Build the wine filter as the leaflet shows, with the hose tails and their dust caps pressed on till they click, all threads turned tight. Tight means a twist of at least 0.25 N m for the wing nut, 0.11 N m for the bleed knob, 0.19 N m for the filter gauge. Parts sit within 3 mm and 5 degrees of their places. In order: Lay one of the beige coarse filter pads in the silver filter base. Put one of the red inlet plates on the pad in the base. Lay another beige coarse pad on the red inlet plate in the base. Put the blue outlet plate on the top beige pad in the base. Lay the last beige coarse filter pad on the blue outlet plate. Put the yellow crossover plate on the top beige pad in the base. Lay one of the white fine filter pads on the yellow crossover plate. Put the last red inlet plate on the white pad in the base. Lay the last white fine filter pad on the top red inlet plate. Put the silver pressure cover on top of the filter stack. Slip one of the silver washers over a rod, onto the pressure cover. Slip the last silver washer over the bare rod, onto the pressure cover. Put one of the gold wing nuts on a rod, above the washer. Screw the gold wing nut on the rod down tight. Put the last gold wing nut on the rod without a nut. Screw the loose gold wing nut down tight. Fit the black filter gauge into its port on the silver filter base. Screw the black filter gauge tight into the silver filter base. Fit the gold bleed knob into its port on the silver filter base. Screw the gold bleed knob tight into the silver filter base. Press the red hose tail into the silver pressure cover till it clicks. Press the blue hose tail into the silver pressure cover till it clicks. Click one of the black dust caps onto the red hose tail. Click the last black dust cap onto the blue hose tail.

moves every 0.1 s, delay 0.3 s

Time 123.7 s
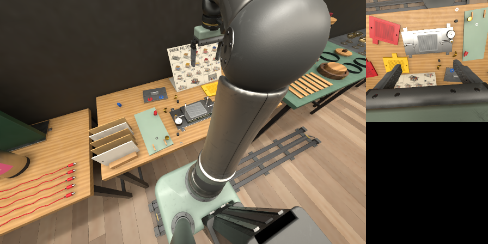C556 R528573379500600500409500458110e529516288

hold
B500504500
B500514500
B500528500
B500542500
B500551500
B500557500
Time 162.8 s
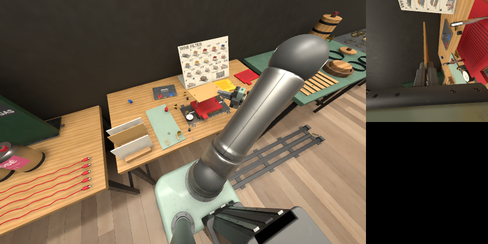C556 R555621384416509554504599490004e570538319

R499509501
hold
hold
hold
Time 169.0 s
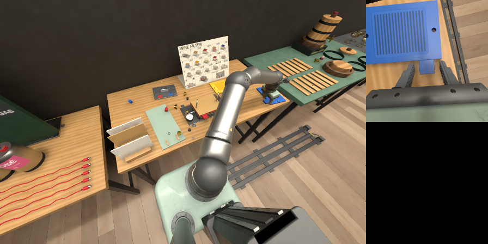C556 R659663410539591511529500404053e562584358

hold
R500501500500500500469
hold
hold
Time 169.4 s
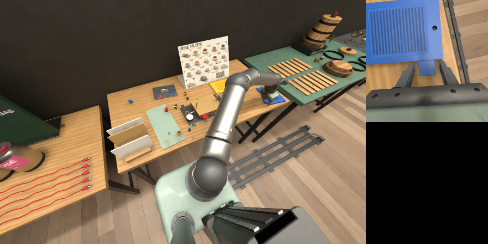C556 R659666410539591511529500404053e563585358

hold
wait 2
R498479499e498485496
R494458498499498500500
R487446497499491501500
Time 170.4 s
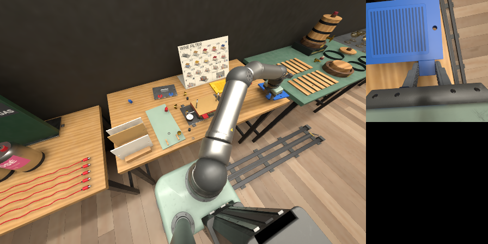C556 R656651409537592512535499406033e560574355

R451473486498473504500
R446484484499472503500e478455468
R444493483499471503500e482459465
R443497483500470503500
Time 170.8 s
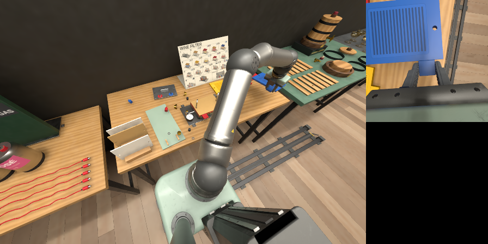C556 R644632405528595517561497421033e552554346

R443499483502469503500
R442500483503470502500
R443500483504471502500
R442499482505472501500
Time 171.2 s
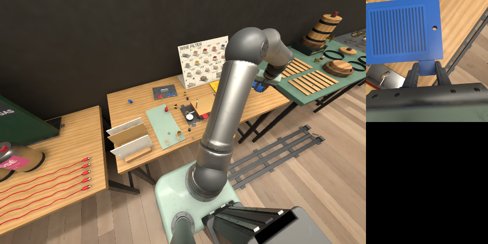C556 R617627397512596525592499460033e544536331

R443499482505474501500
R443499482505476501500
R446501483505479501500
R456503486505484501500
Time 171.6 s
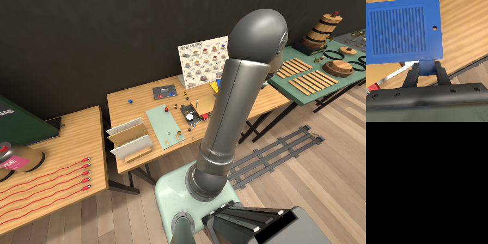C556 R592627389497595532600502505033e539525314

R467506490504489501500
R481509494502494501500
R491511497501497500500
R497508499
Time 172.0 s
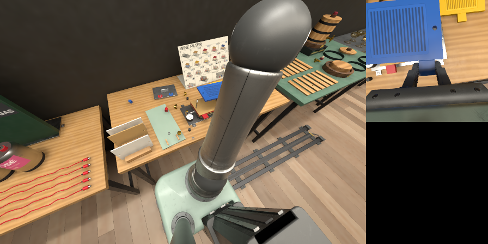C556 R569627381486592536593500536033e536519301

hold
hold
R501499500500500501500
hold
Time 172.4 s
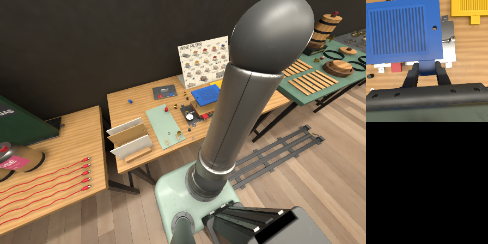C556 R564631379484592536591499542033e535519300

R500499500501500501500
hold
hold
R500503501
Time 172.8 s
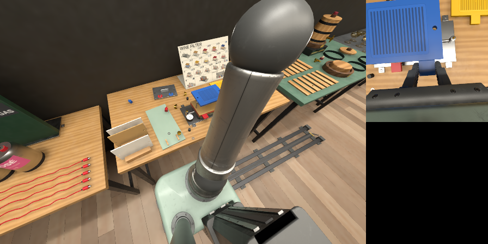C556 R564631379483592536591500542033e535519301

R500507501
R500511500
R500513500
R500514501
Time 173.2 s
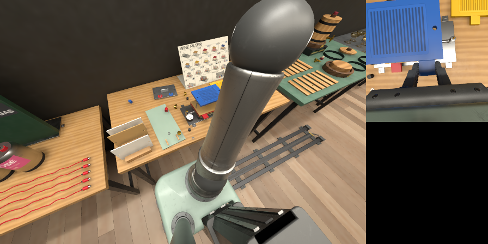C556 R564632379483591537591500542033e535519301

R500513500
R500508499
hold
hold
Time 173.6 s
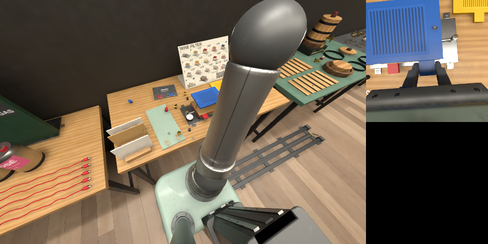C556 R564637379483591537591500542034e537520305

R499500499498500499500
R499498498497500498500
R498498500
R498498502
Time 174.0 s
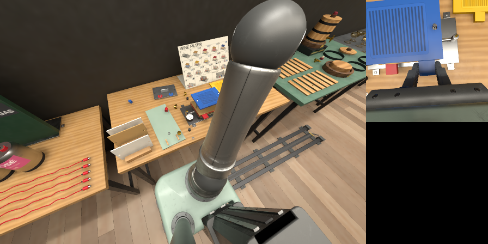C556 R564639380482591538591500542033e537521306

R500499503500500501500
R502499502
R502499501
R501499499
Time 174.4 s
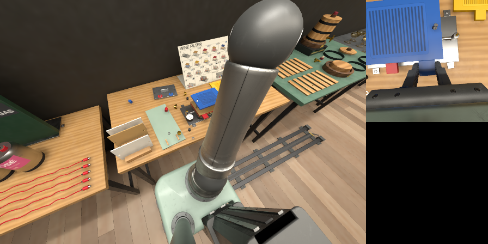C556 R563639379485592535591499542033e536521306

R500501499
R499503500
hold
hold
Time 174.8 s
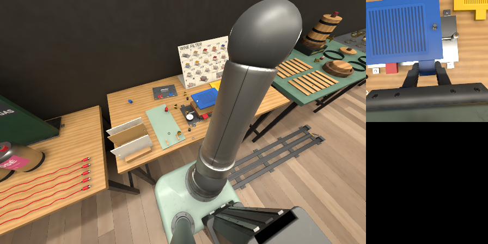C556 R564639379484592535591499542033e536521306

hold
R500512500
R500524500
R500524500
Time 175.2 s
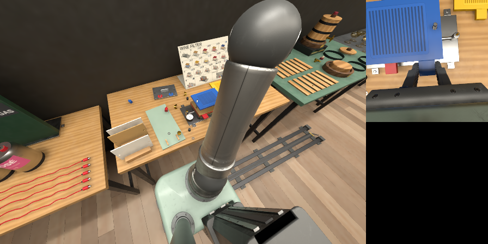C556 R564640379484592535591499542033e536521307

R500518500
R499512500
R500508500
hold
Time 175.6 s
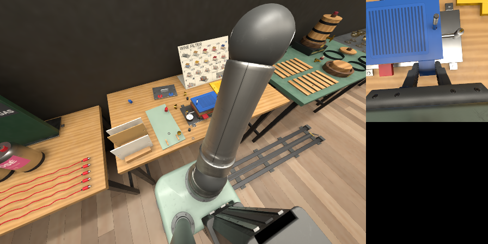C556 R564648379484592535591499542034e539524312

R500501500500500500510
R500500500500500500509
hold
hold
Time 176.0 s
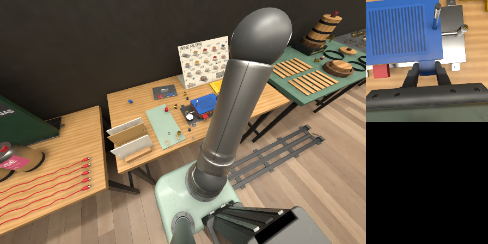C556 R564652379484592535591500542033e540525315

hold
hold
R496478499499501501500
R491456497498503502500
R484447493496506505500
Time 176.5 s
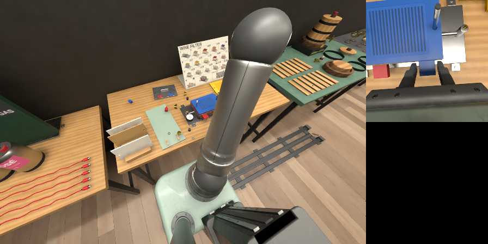C556 R564652379484592535591499542042e540525315

R477450492493510508500
R467457488490513509500
R457465484488514510484
R450478482487515511500
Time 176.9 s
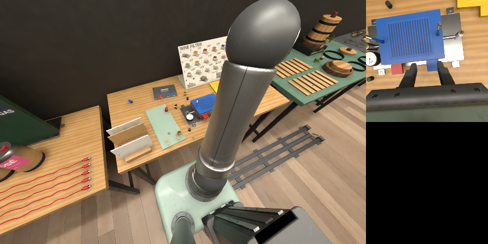C556 R561639378483593534592503539042e534520304

R445489480487517511500
R442496479485518510500
R442499479484518510500
R443500480483518510500
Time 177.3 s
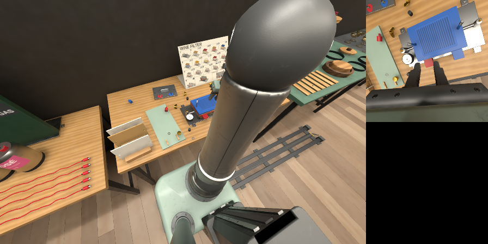C556 R542621371474594522596523515026e530516288

R443499479482518509500
R443499479482518508500
R443500479481518507500
R444499479480518506500
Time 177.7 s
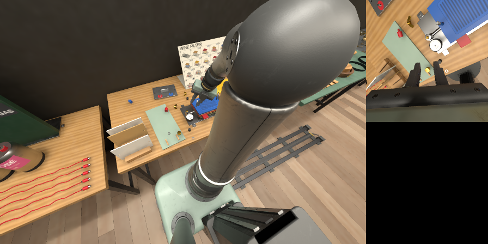C556 R516620361465593508591536481026e529515282

R444499480481517505500
R443499479481516504500
R443499479481515504500
R444498480482514503500
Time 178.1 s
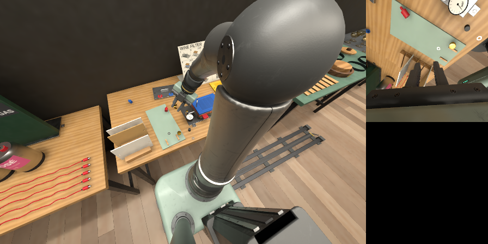C556 R494619353457590494580535451026e526515283

R445499480483513502500
R445501481484512501500
R449503483486510501500
R463509487491506500500
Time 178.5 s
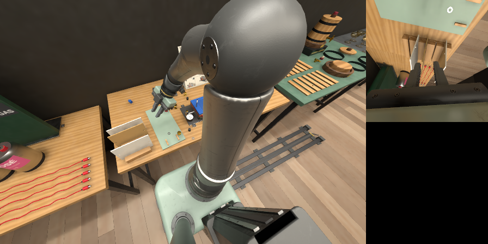C556 R466619342448583478561518423026e522516287

R479514493495504500500
R491510498
hold
hold
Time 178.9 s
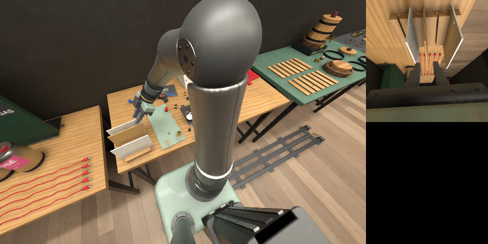C556 R445621334445578469550501413026e515517293

hold
hold
hold
R500500501
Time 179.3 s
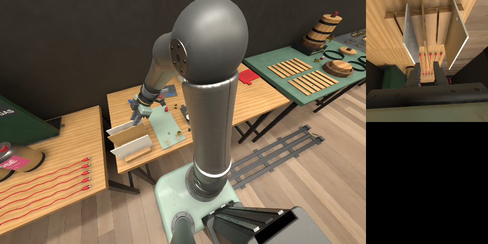C556 R442623333444577469548500412026e513518295

hold
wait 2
R496515497
R493528495
R492528495
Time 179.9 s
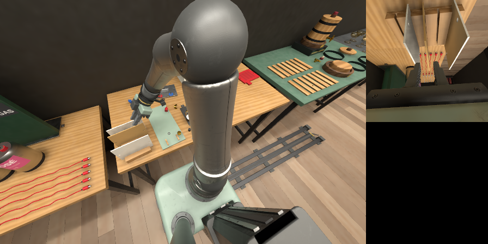C556 R442623333444577469548500412026e513518295

R495521496
R496515498
R497510499
hold
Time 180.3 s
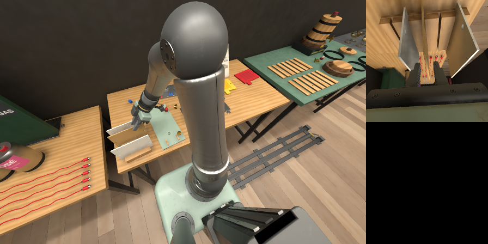C556 R440633331444577469548500412026e509520300

R500501499
R500500500500499500494
hold
hold
